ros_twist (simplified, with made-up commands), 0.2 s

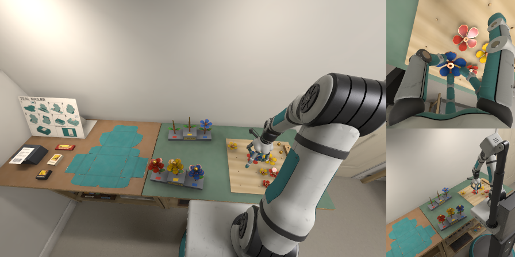R 472 -152 145, 0 -1 -100, -40 -92 1, 39, tips 0 -26 146, 97 -32 141, 16 23 146, -17 23 146, -99 -32 140. Base. Camera 19 191 894, 64 4 -76, 6 -100 0

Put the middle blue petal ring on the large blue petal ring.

twist: {linear: {x: 0.142, y: 0.186, z: 0.071}, angular: {x: 0.01, y: -0.04, z: 0.29}}
gripper: {position: 0.036}
thumb: {thumb_x: 0.000, thumb_y: 0.000, thumb_z: 0.000}
index: {index_x: 0.000, index_y: 0.000, index_z: 0.000}
middle: {middle_x: 0.000, middle_y: 0.000, middle_z: 0.000}
ring: {ring_x: 0.000, ring_y: 0.000, ring_z: 0.000}
little: {little_x: 0.000, little_y: 0.000, little_z: 0.000}
cmd_vel: {linear: {x: 0.000, y: 0.000}, angular: {z: 0.00}}
